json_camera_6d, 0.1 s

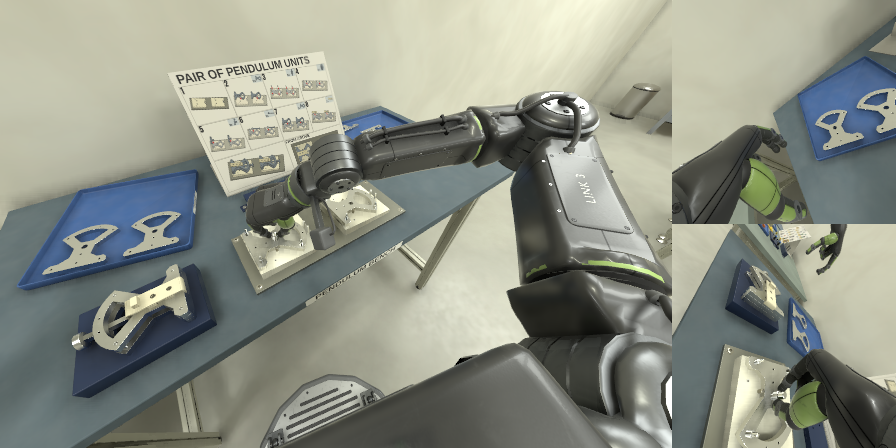R -128 19 463, -13 46 88, -99 -1 -14, 3, tips 14 33 124, 16 58 126, 7 45 64, -10 43 57, -22 42 52. L -584 51 261, 0 67 74, 57 61 -55, 80, tips 15 1 124, 24 -95 125, 7 -94 125, -10 -40 66, -22 -39 60. Base. Camera 408, 0 -68 -74
{"right": {"position": [-0.128, 0.019, 0.463], "rotation": [0.058, 0.890, -0.452, -0.990, -0.007, -0.141], "gripper": 0.003, "thumb": [0.014, 0.033, 0.124], "index": [0.016, 0.058, 0.126], "middle": [0.007, 0.045, 0.064], "ring": [-0.010, 0.043, 0.057], "little": [-0.022, 0.042, 0.052]}, "left": {"position": [-0.584, 0.051, 0.261], "rotation": [0.824, -0.420, 0.381, 0.567, 0.610, -0.554], "gripper": 0.080, "thumb": [0.015, 0.001, 0.124], "index": [0.024, -0.095, 0.125], "middle": [0.007, -0.094, 0.125], "ring": [-0.010, -0.040, 0.066], "little": [-0.022, -0.039, 0.060]}, "base": [0.000, 0.000, 0.000]}

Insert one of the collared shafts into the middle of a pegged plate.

{"right": {"position": [-0.129, 0.021, 0.464], "rotation": [0.059, 0.890, -0.453, -0.990, -0.007, -0.141], "gripper": 0.000, "thumb": [0.015, 0.041, 0.122], "index": [0.017, 0.051, 0.124], "middle": [0.007, 0.045, 0.064], "ring": [-0.011, 0.043, 0.057], "little": [-0.022, 0.042, 0.052]}, "left": {"position": [-0.584, 0.051, 0.261], "rotation": [0.824, -0.420, 0.380, 0.567, 0.609, -0.555], "gripper": 0.080, "thumb": [0.015, 0.001, 0.124], "index": [0.024, -0.096, 0.125], "middle": [0.007, -0.094, 0.125], "ring": [-0.010, -0.040, 0.066], "little": [-0.021, -0.039, 0.059]}, "base": [0.000, 0.000, 0.000]}
